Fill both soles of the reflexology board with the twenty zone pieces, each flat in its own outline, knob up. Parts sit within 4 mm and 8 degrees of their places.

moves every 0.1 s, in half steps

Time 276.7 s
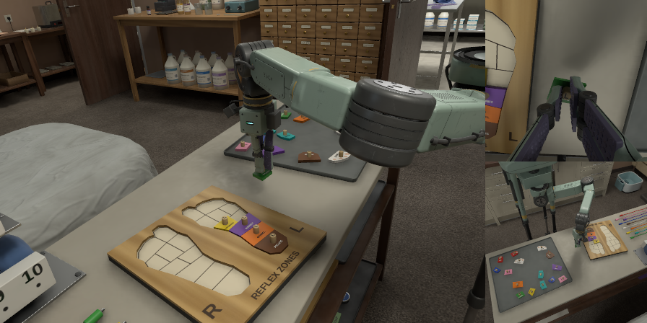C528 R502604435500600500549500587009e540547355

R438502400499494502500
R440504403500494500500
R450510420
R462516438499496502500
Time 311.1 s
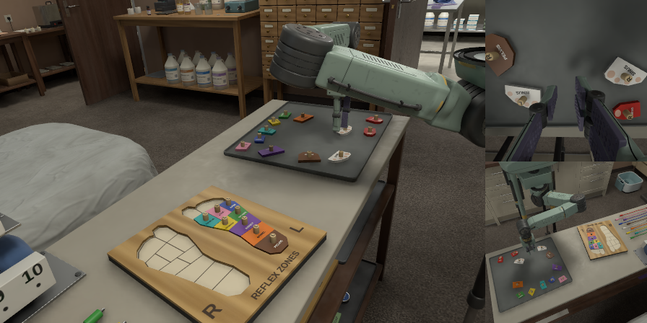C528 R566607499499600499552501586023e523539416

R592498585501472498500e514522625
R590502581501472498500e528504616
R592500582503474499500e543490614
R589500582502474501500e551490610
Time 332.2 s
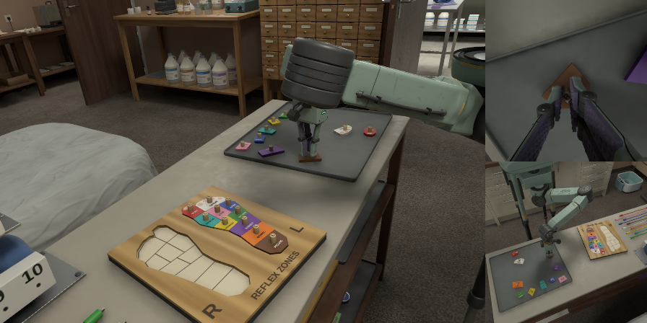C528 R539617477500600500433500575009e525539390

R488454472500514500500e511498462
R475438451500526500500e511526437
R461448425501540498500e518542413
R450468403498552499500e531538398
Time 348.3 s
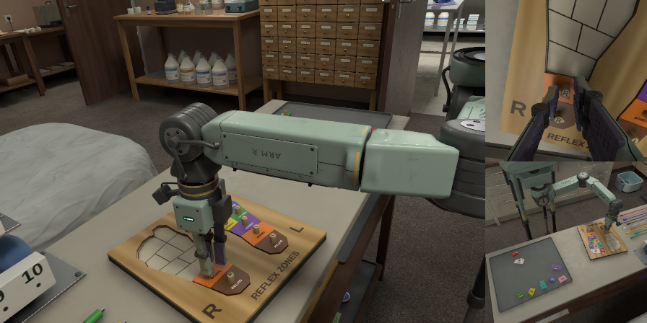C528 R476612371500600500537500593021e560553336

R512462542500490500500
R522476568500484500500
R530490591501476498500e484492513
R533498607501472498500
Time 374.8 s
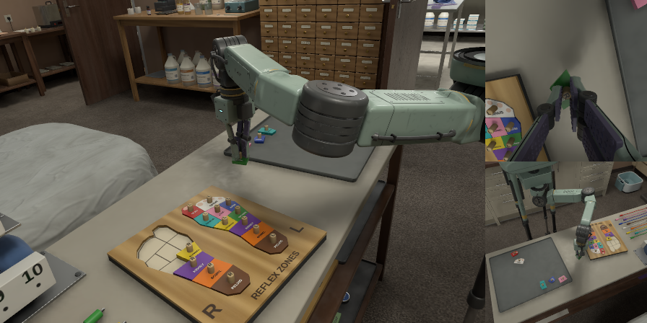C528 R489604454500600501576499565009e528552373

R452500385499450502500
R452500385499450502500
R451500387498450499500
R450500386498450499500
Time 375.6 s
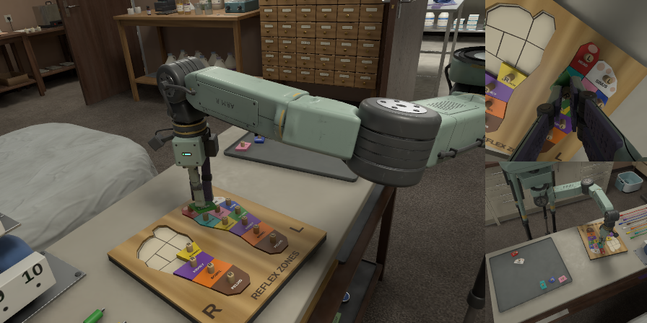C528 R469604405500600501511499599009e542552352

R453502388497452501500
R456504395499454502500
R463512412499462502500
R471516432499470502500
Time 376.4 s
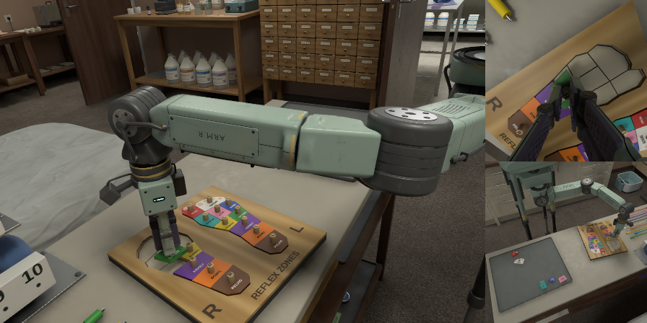C528 R458608376500600500469500595009e544554349

hold
hold
R499508502
R497516501500502500500
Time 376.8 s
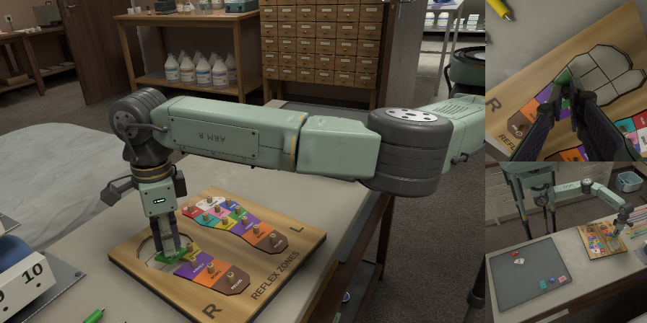C528 R458609377500600500469500595009e544554349

R498522499
R500524500
R502522501
R500516500
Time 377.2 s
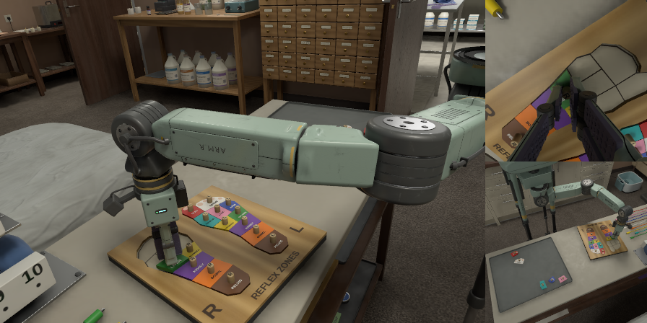C528 R458613377500600500470500595009e544556348

R500510500
R500508500
R500506500
hold
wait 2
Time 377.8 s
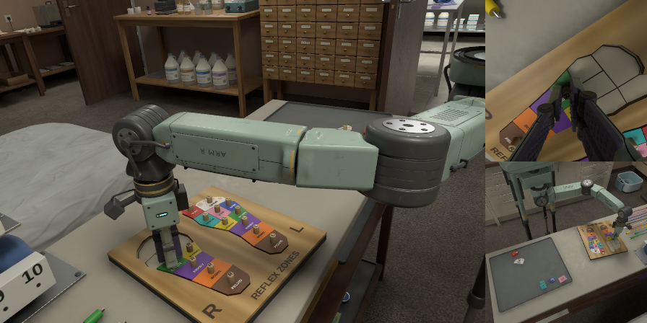C528 R457615377500600500470500595009e544557348

R500500500500502500510
hold
hold
hold
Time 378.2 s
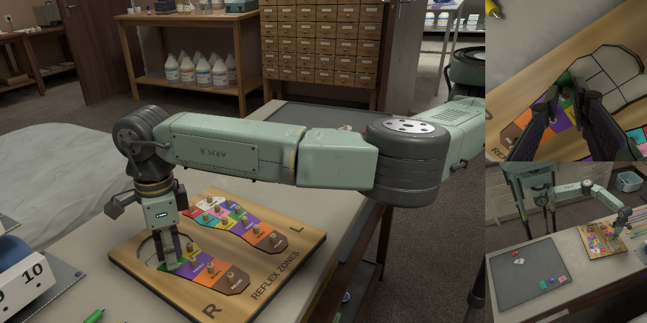C528 R457615377500600500471500596019e544557348

hold
R500492500
R502480504500498500504
R508464517
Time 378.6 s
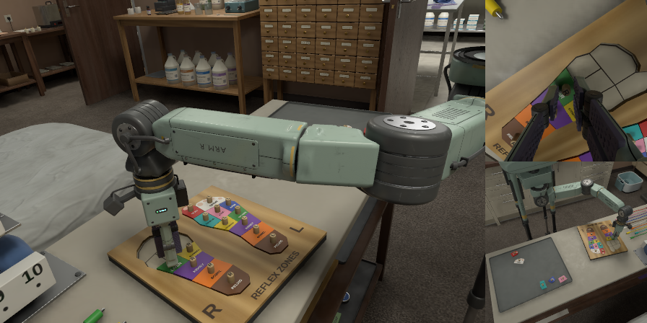C528 R458612377500600500470500595021e544556348

R512458535
R522470563
R532488587498498499500e494498508
R541498607499496497500e487500515
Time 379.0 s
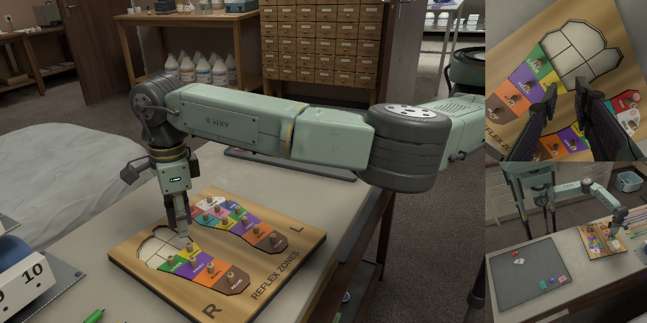C528 R463607392500600499469500595023e543553350

R544500617501496498500
R544500620
R544500620500496500500
R545502622
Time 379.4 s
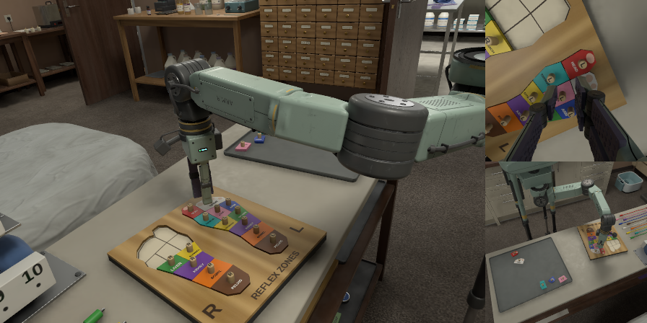C528 R472607418500600499466501594023e539551355

R545500618501496498500
R546500621
R544500620503496499500
R544500620
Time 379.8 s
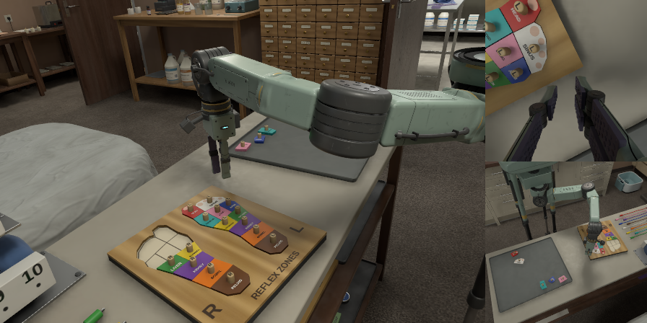C528 R482607444500600500464500593023e532549366

R544500620500496500500
R546500621
R546500621500496500500e468502587
R544500620
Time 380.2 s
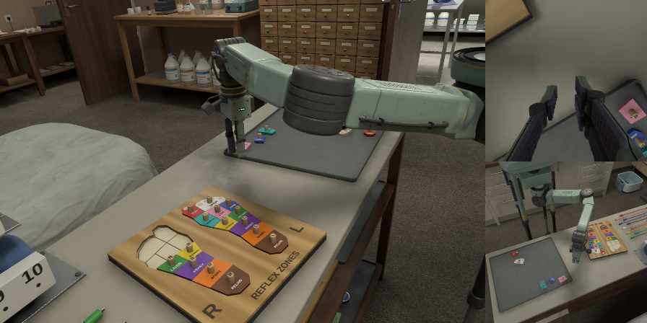C528 R491607470500600499461501592023e524548383

R546500621503496499500
R546500621
R543500619502498501500
R545500622502496501500
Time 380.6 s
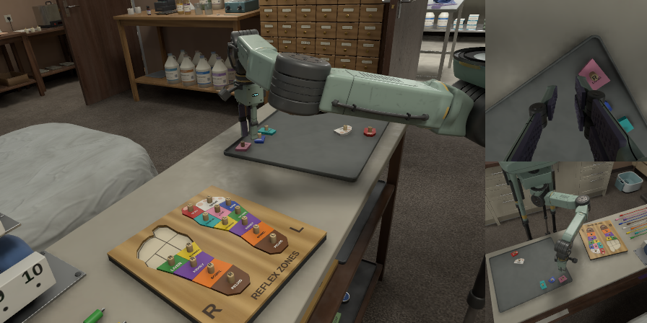C528 R500607496500600500459500591023e520548405

R546500621
R544504617500496500500
R541510610
R537520595502498501500
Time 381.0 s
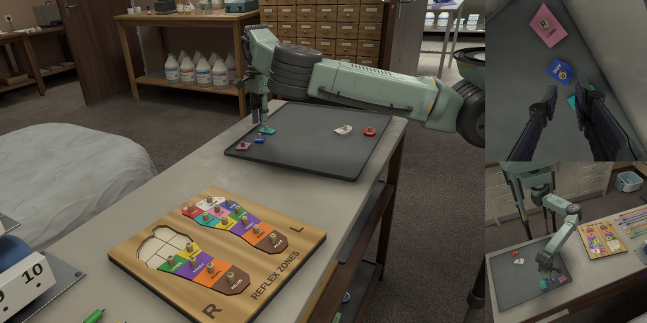C528 R510608521500600499457501590023e522548429

R529526575
R515522546
R507514522
hold
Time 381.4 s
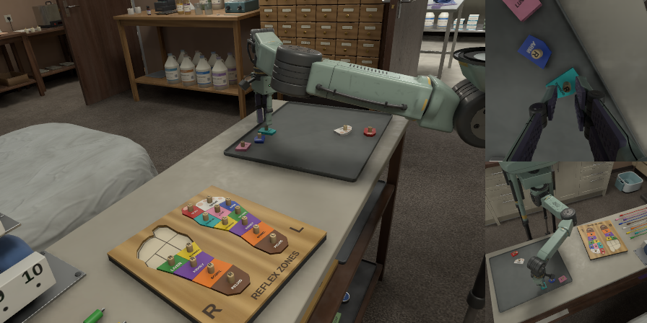C528 R513612529500600500457500590023e524551440

R501502503
hold
hold
R498506499
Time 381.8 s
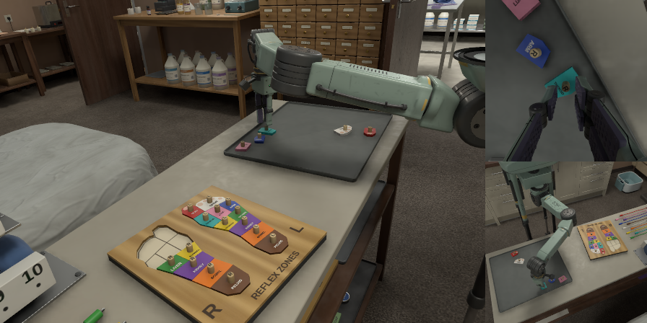C528 R513612530500600500457500590023e524551440

R499512497500498500500
R501520498
R500522500
R500518500
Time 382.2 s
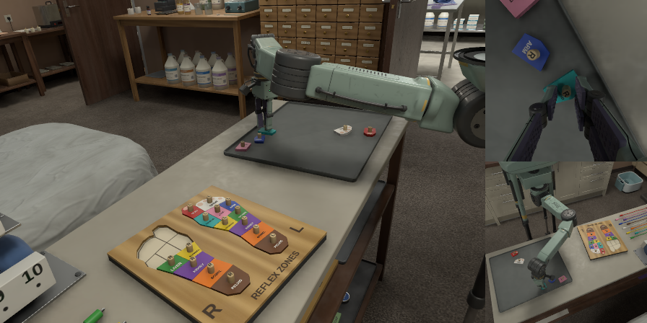C528 R512617529500600500456500590023e524553440

R500512500500500500476
hold
hold
hold
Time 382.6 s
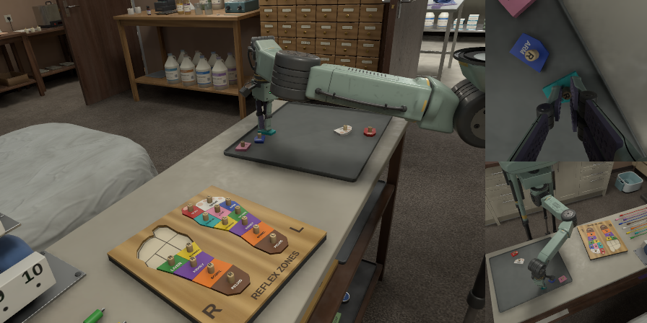C528 R513618529500600500456500590010e524554440

hold
hold
hold
R500490500
R499478497
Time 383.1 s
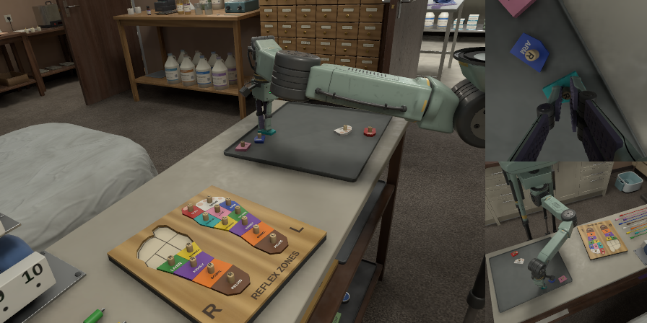C528 R513617529500600500456500590009e524553440

R495454487
R487438469500502500500
R474446442
R467468417499504497500
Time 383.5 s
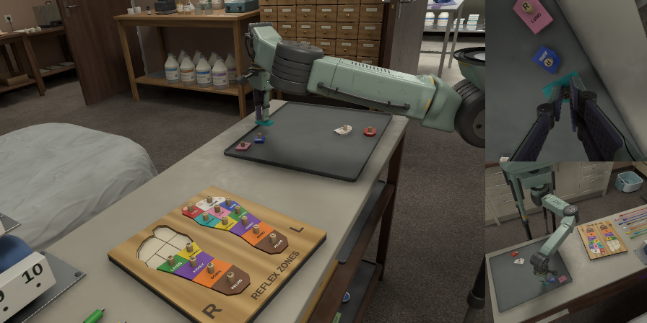C528 R510606522499600500457499590009e523548433

R458486399e482498403
R451496387498504499500
R452500385
R452500382500504500500
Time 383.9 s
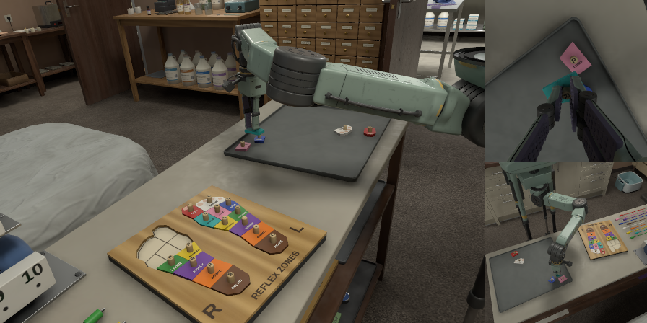C528 R501604499500600500459500591009e520547411

R452500382500504500500
R452502385498504499500
R451502384498504499500
R450500381498504499500
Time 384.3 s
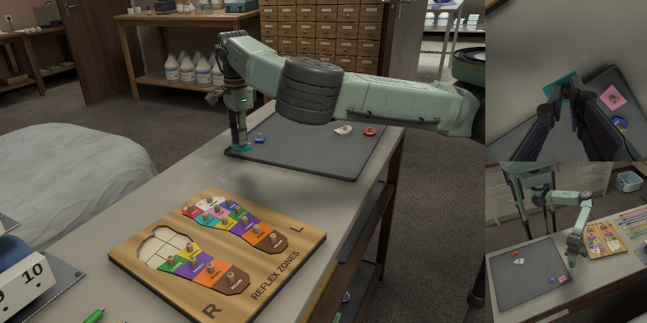C528 R490605474500600501462500592009e523547389

R452500385
R452500385499504502500e526510423
R452500382499504502500e528512427
R453500384500504500500
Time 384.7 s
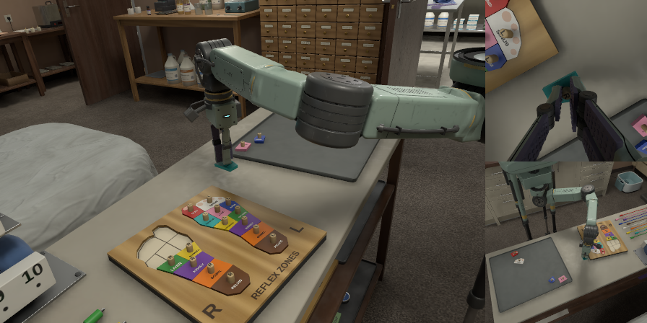C528 R481604449500600500465500594009e529549372

R452500385498504499500
R451500384
R452500385499502502500
R452500382499504502500
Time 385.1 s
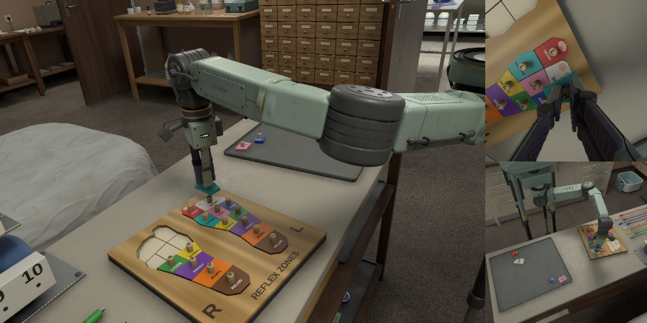C528 R470604423500600500467500594009e535550360

R454502386500504500500
R455504392500504500500
R461510408
R469516428497502501500
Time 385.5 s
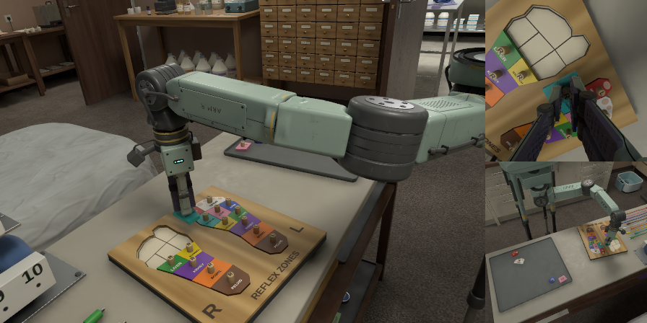C528 R462605400501600501470499595009e539552355

R482516456
R490510479
hold
hold
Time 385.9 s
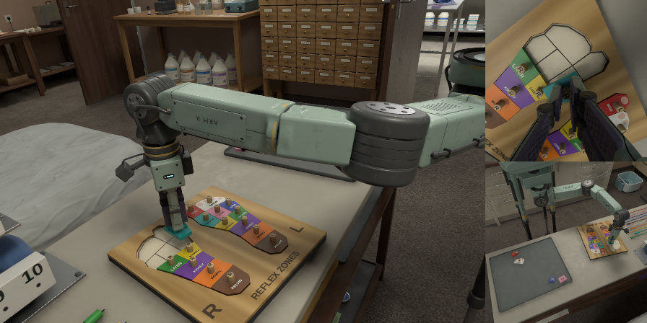C528 R459608394500600500470500595009e539553354

hold
R500504500500494500500
R500508500500488500500
R500512500500486500500
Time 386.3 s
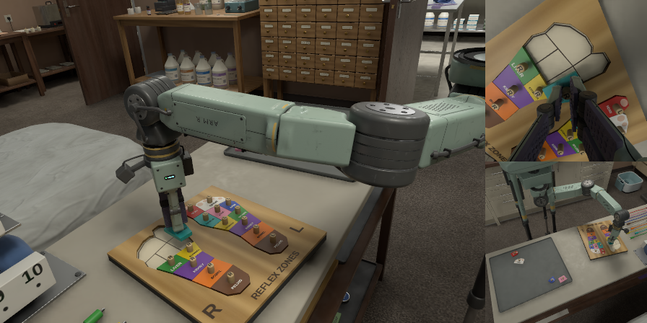C528 R459608394500600500467500595009e539554354

R500516500500490500500
R500518500502494501500
R500518500
R500516500500500500500
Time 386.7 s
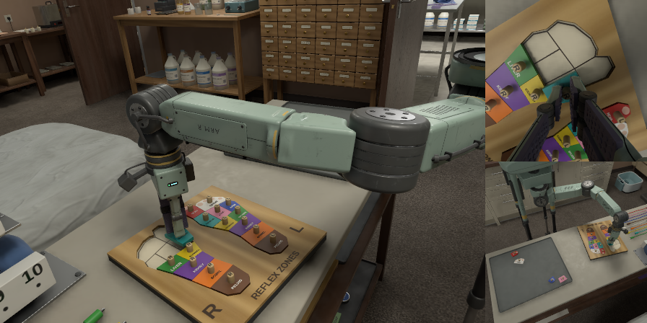C528 R459612394500600500461500592009e540555353

R500516500
R500512500
R500508500
R500504500
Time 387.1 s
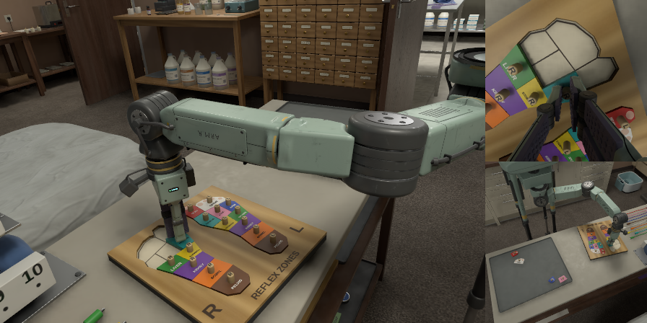C528 R459615394500600500461500592009e539557353

hold
hold
R500502500500500500510
hold
hold
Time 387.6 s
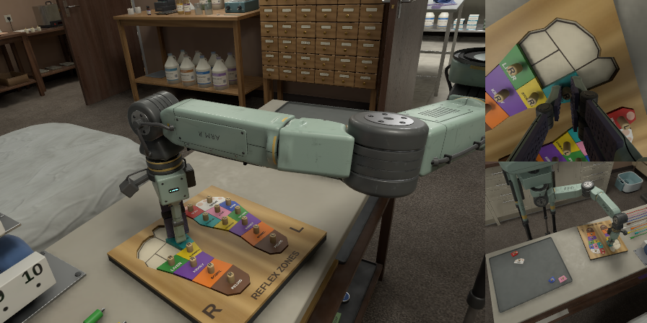C528 R459615394500600500461500592014e539557353

hold
hold
hold
R500494500
R502486501
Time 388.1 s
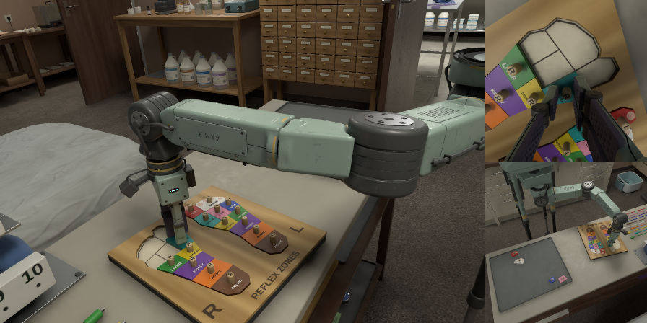C528 R459615394500600500461500592020e539557353

R504474508500498500504
R506462519500496500500
R511462541500494500500
R520476567500490500500
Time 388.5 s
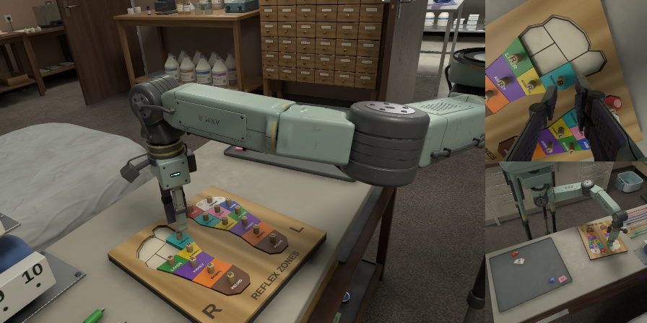C528 R460608398500600500459500591024e539553354

R530492591500484500500e483498522
R534498606500482500500e477498530
R538500615500480500500
R539500616500480500500
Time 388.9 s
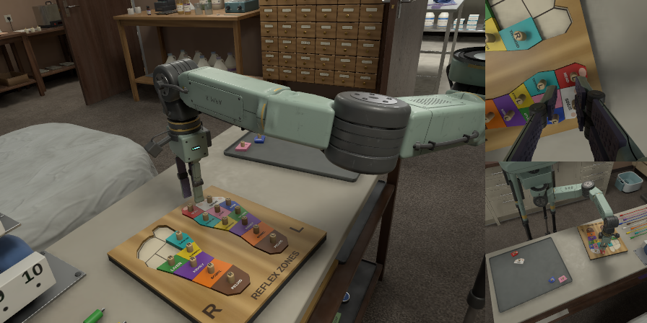C528 R467607420500600500447500585024e535551361

R538500615501480498500
R536500614501480498500
R538500618500480500500
R539500614500480500500
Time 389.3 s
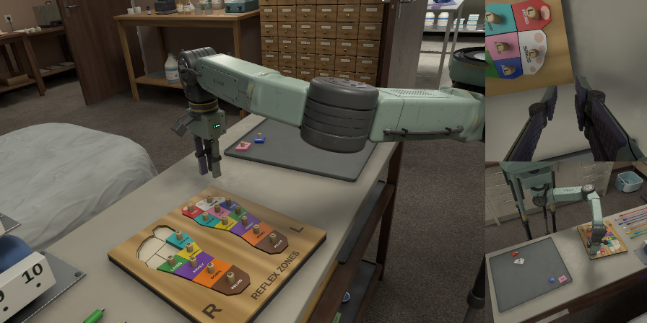C528 R475607445500600499435501576024e528549373

R539500616502480501500
R536500614502480501500
R538500615501480498500
R538500615501480498500
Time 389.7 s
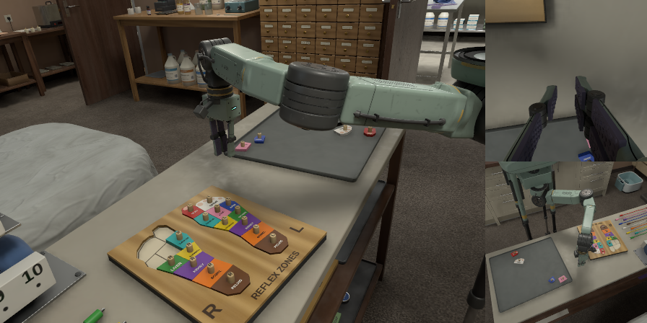C528 R482607467500600500426500567024e523547389

R536504614502480501500e484506588
R537508612502480501500
R533516600500482500500
R525522577500486500500
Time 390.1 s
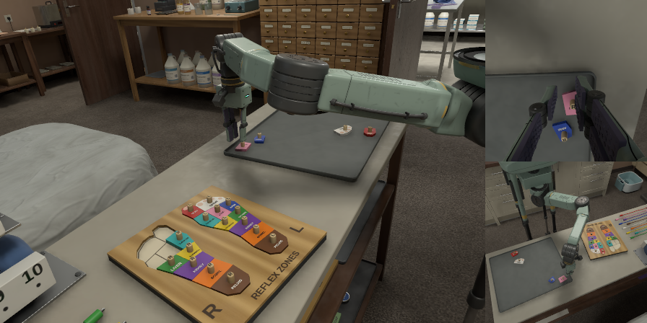C528 R490609494500600499416501554024e520548409

R517522553502490501500
R509518530
R504508512
R502504504
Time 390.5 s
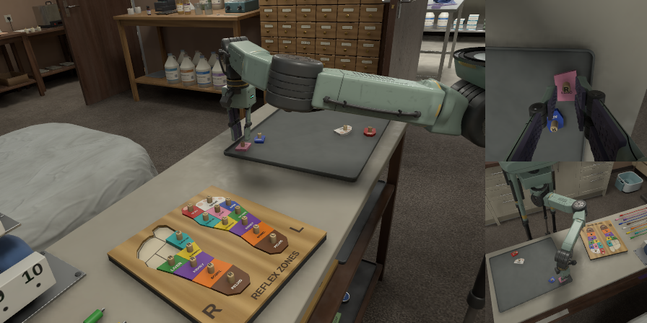C528 R492612502500600500414500550024e520550415

hold
hold
hold
hold
R500506500
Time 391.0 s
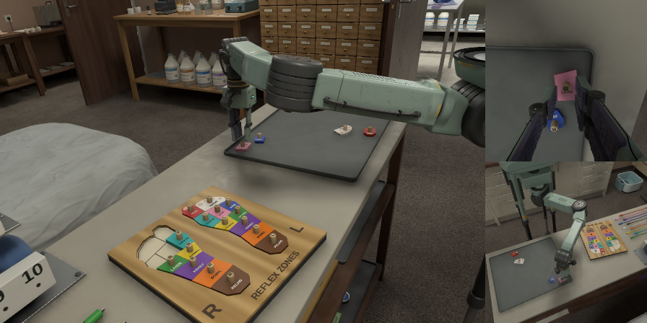C528 R493613502500600500414500550024e520550415

R498512499
R498518499
R500522500
R500518500
